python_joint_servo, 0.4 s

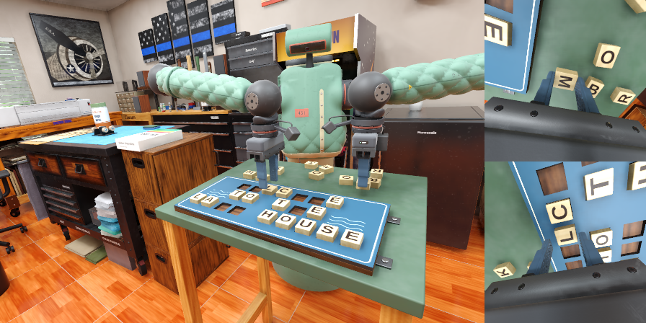R joints 110 37 -110 101 -76 80 -7, 793 -133 49, 0 0 -100, 92 -39 0, 46. L joints 101 37 -98 103 98 -87 -42, 772 102 43, 0 0 -100, -95 30 0, 35. Torso joints 508. Base. Camera 1390 -45 297, -92 -24 -30, -22 97 -10
right.servo_j([1.926, 0.644, -1.921, 1.755, -1.324, 1.392, -0.130])
right.gripper.move(0.046)
left.servo_j([1.762, 0.647, -1.703, 1.796, 1.706, -1.513, -0.741])
left.gripper.move(0.035)
torso.move(0.508)
base.move(0.000, 0.000, 0.000)

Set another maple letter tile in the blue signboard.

right.servo_j([1.977, 0.716, -1.950, 1.895, -1.321, 1.378, 0.066])
left.servo_j([1.780, 0.524, -1.703, 1.664, 1.743, -1.520, -0.794])
left.gripper.move(0.024)
torso.move(0.507)
